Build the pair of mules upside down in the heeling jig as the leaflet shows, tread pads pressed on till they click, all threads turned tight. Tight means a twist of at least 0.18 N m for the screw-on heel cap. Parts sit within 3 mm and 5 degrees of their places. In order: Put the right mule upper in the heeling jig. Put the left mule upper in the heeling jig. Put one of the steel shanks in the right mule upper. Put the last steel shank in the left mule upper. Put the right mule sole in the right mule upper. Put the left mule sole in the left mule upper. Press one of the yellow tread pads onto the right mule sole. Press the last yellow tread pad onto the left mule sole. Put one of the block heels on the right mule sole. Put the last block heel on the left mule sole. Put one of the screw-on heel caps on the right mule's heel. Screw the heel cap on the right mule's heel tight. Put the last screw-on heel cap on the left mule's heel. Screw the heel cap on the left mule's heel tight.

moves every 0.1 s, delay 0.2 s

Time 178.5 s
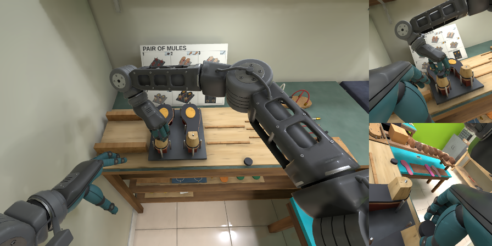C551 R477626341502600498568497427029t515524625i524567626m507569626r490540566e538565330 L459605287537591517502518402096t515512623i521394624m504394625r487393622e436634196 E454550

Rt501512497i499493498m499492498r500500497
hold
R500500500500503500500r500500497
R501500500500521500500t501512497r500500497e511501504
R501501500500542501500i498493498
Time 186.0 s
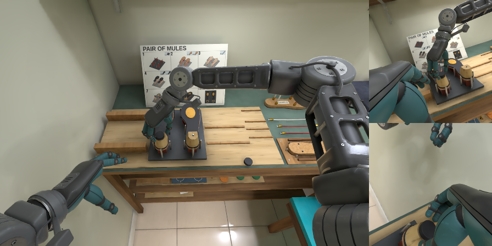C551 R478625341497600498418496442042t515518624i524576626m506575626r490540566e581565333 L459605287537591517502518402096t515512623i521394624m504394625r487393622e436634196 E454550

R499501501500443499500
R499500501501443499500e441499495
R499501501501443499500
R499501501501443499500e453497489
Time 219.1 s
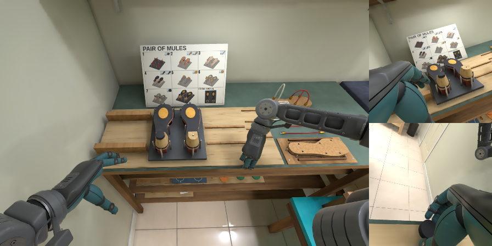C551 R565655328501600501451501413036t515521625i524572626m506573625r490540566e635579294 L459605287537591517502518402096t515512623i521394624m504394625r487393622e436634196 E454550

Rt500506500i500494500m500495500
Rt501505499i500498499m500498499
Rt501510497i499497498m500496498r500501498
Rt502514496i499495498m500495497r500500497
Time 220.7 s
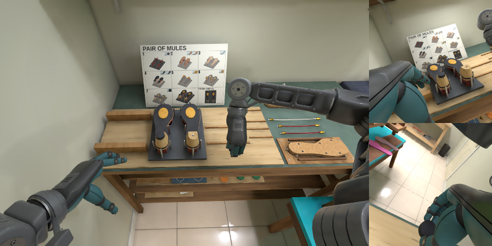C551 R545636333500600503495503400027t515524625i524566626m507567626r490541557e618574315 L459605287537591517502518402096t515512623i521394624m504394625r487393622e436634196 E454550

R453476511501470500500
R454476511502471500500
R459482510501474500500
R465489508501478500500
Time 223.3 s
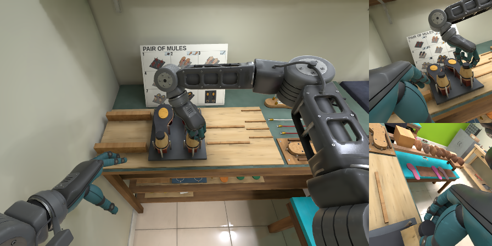C551 R508625342499600504568504427027t515525625i524566626m507567626r490542557e573565334 L459605287537591517502518402096t515512623i521394624m504394625r487393622e436634196 E454550

Rt500506499i500497499r500501500
Rt500502500i500499500m500499500r500501500
Rt500499500i500501500m500501500r500499500
Rt500497500i500503500m500503500r500499500
R500501500t500495500i500505500m500505500
Rt500493500i500509500m500508500r500499504
Rt500496500i500507500m500506500r500499505
Rt500499500m500503500r500498506
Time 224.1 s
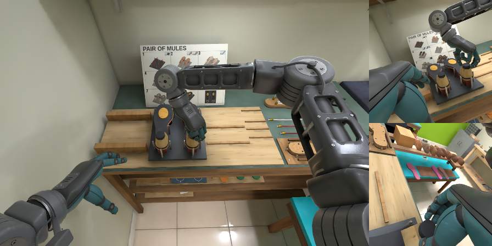C551 R509626342499600504568504427035t515520625i524570626m507571626r490542557e573565334 L459605287537591517502518402096t515512623i521394624m504394625r487393622e436634196 E454550

Rr500499505
Rr500500504
hold
hold
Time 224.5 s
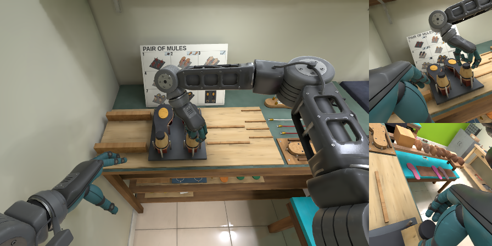C551 R509626342499600504568504427043t515518625i524576626m507576626r490540564e573565334 L459605287537591517502518402096t515512623i521394624m504394625r487393622e436634196 E454550

R499499501499500499500
R499499502497500498500
R498499502495500497500e489499501
R499500501496499498500
hold
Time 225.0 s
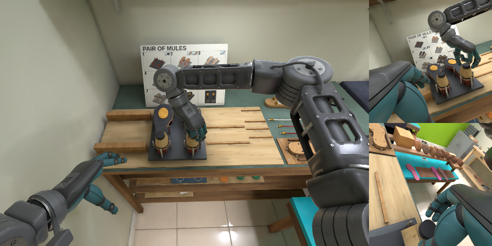C551 R508626342500600502568501426043t515518625i524576626m507576626r490540566e572565335 L459605287537591517502518402096t515512623i521394624m504394625r487393622e436634196 E454550

hold
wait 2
Rt500506500i500494500m500494500
hold
Rt500506500i500494500m500494500
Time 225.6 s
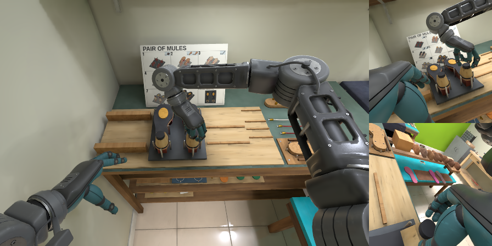C551 R508626342502600498568498427043t515518625i524576626m507576626r490540566e570565335 L459605287537591517502518402096t515512623i521394624m504394625r487393622e436634196 E454550

Rt500505500i500494500m500494500
Rt500505500i500494500m500494500
Rt500502500i499494500m500499500
Rt501506498i499498499m499497498
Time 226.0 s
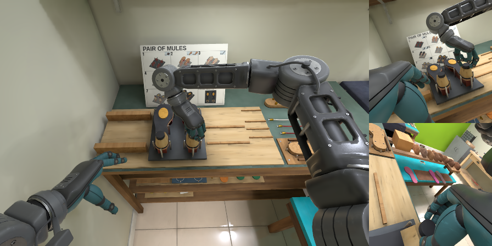C551 R508626342502600498568498427029t515525625i524569626m507569626r490540566e570565335 L459605287537591517502518402096t515512623i521394624m504394625r487393622e436634196 E454550

Rt501513496i499495498m499494497r500500498
Rt501517495i499493497m499492496r500500497
Rt501513497i499494498m500493498
R500500500500504500500r500500497
R500500500500524500500r500500497
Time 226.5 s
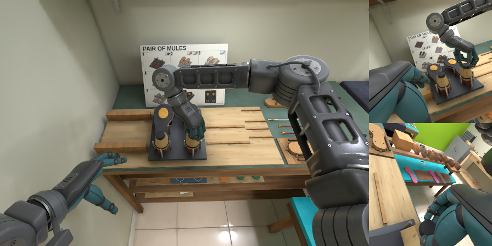C551 R508626342502600498568498427026t515526624i524567625m506568625r490540563e570565335 L459605287537591517502518402096t515512623i521394624m504394625r487393622e436634196 E454550

R501501500500546500500e526502497
R502500500500557500500t501513497i499494499r500501497
R502500499500559500500t502515496i499493498m500492497
R502500499500559501500t502517496i499492498m500491497r500501497
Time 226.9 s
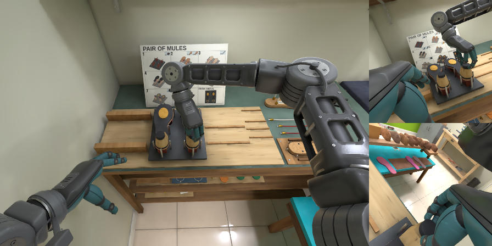C551 R508626342501600498531498405026t514526624i524567625m506568626r490541560e575566334 L459605287537591517502518402096t515512623i521394624m504394625r487393622e436634196 E454550

R501500499500559501500t503518495e554507482
R501500499500559501500r500501498
R501500498500559501500
R501500498500556501500
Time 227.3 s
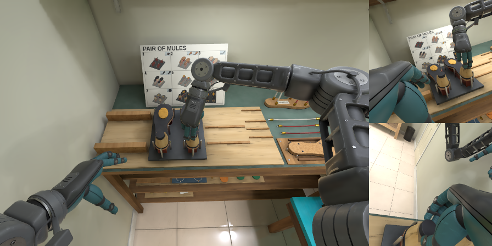C551 R509626342499600498457498410026t514526624i524566625m506568625r490542557e595569329 L459605287537591517502518402096t515512623i521394624m504394625r487393622e436634196 E454550

R500500498500552501500
R499500499500547501500
R499500499500543501500
R499500499501540501500
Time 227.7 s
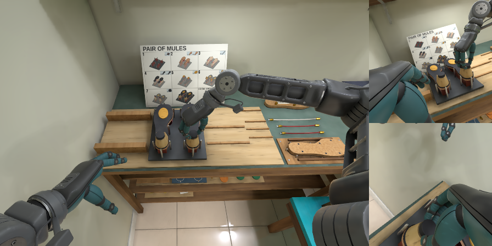C551 R509626342498600499403497477026t514527624i524567625m506568626r490543556e614573319 L459605287537591517502518402096t515512623i521394624m504394625r487393622e436634196 E454550

R499500499501539501500e510505490
R499500499500539500500
R499500499499540500500
R499500499500541500500
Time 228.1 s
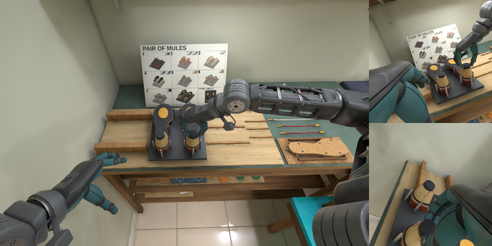C551 R509626342497600501404497528026t514527624i524567625m507568626r490543556e621574313 L459605287537591517502518402096t515512623i521394624m504394625r487393622e436634196 E454550

R499500499500543500500
R499500499500546500500e470492524
R498500500500551500500e457486530 Le501498499
R498500501500555499500
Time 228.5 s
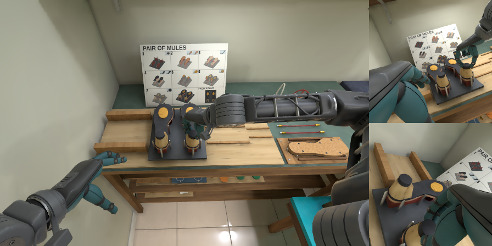C551 R508625341497600502436497577026t514527624i524567625m507568626r490543556e617573316 L459605287537591517502518402096t515512623i521394624m504394625r487393622e436634197 E454550

R499500501500557499500
R499501501500559499500e436488525
R499500501500560498500
R499500501500557498500e445486512
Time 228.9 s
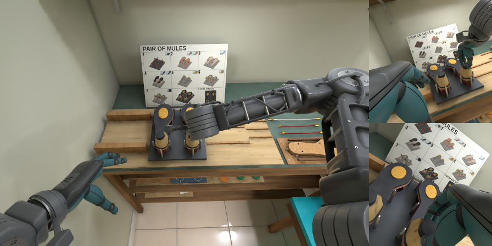C551 R508626342498600502518498598025t514527624i524567625m506568626r490543556e597569328 L459605287537591517502517402096t515512623i521394624m504394625r487393622e436634196 E454550

R499500500500538498500
Re484490501
R501500499499503499500t504517495i498492498m499490496r500501500
hold
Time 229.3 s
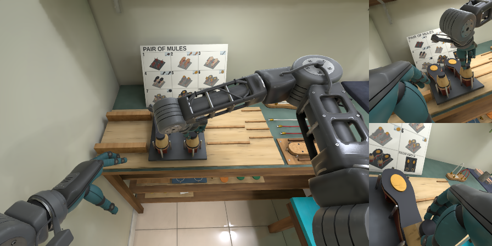C551 R508626342501600503575497566025t514527624i524567625m506568626r490543556e577564334 L459605287537591517502518402096t515512623i521394624m504394625r487393622e436634196 E454550

Rt503514496i499493498m500492497
Rt500505499i500497499m501497499
R500501500t499499500i501501500m501501500r500499500e498496500
Rt499497500i500503500m500503500e499495500
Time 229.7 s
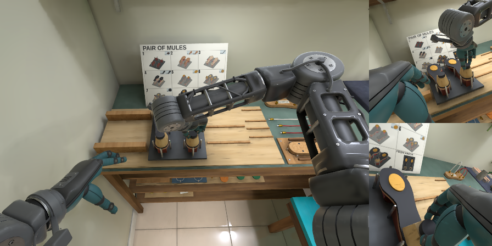C551 R508625342501600502575498566026t515527624i524567625m506568625r490543556e576562334 L459604287537591517502518402096t515512623i521394624m504394625r487393622e436634197 E454550

R499500500500498500500t499495500i500505500m500505500
R499499499500479500500t500493500i500508500m500507500r500499504e513495497
R500497499500456499500i500505500r500499505
R502498498500443499500m500503500r500499505
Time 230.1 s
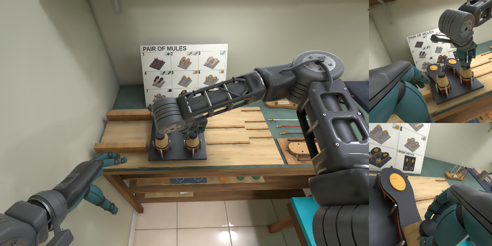C551 R508626342501600502574498567032t515523624i524570625m506571625r490543556e575562334 L459606287537591517502518402096t515512623i521394624m504394625r487393622e436634196 E454550

R502500498500441500500t500499500r500499505
R501500498500442501500m500499500r500499505
R501500499500443501500
R502500500500447501500
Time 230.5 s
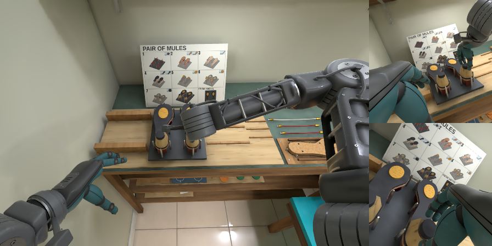C551 R508626341500600503501497600042t515518624i524575625m507576626r490541563e594564329 L459605287537591517502518402096t515512623i521394624m504394625r487393622e436634196 E454550

R502500500500451501500
R501500500500454501500
R501499501500457501500
R502499502499460501500
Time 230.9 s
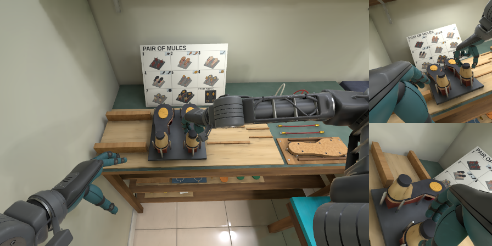C551 R508626341498600502432497573042t515518624i524575625m507575626r490540566e616573317 L459605287537591517502518402096t515512623i521394624m504394625r487393622e436634196 E454550

R502500502499461501500
R501500502500460501500
R500500502500459501500
R500500501500458500500
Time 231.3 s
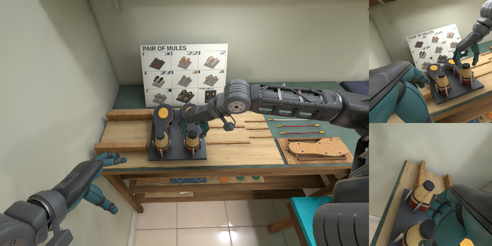C551 R509625341497600500405497530042t515518624i524575625m507575626r490540566e621576312 L459605287537591517502518402096t515512623i521394624m504394625r487393622e436634196 E454550

R500500501500455500500
R500500501500451500500e468485523
R500500501500447500500
R499500501500443500500e451479526
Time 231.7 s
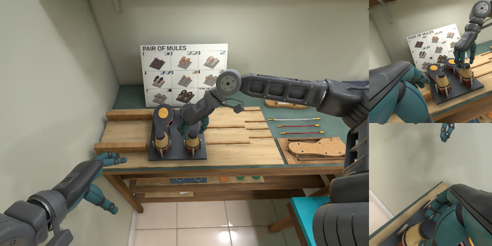C551 R509625342497600499408496461042t515518624i524575625m507575626r490540566e614573318 L459605287537591517502518402096t515512623i521394624m504394625r487393622e436634196 E454550

R499501501500441499500
R499498502501441499500
R499500500500441499500e444488516
R499501500500441499500
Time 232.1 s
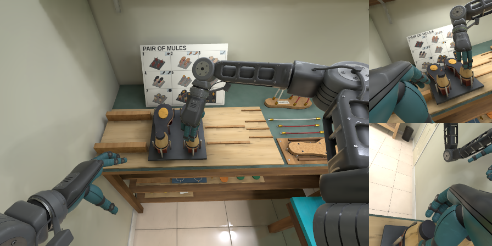C551 R509625342498600498457497410042t515518624i524575625m507575626r490540566e595565329 L459605287537591517502517402096t515512623i521394624m504394625r487393622e436634196 E454550

R499501501501441499500e455488506
R500502500501443499500
R500500500501462498500
R500501500501484498500
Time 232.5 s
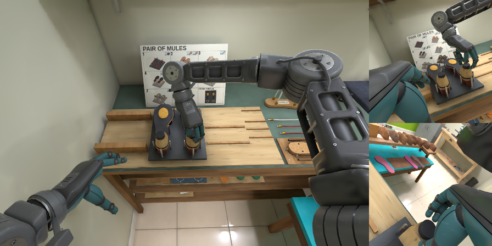C551 R508626342500600497549498413042t515518624i524575625m507575626r490540566e575561334 L459605287537591517502518402096t515512623i521394624m504394625r487393622e436634196 E454550

Re495497500
R501500501500500500500
hold
Rt500505500i500496500m500495500
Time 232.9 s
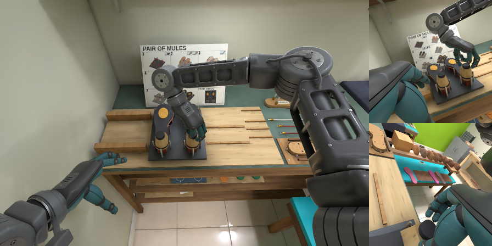C551 R508626342502600498568497427042t515518624i524575625m507575626r490540566e569560334 L459605287537591517502518402096t515512623i521394624m504394625r487393622e436634196 E454550

hold
Ri500495500m500494500
Rt500504500i500495500m500494500
Rt500504500m500494500
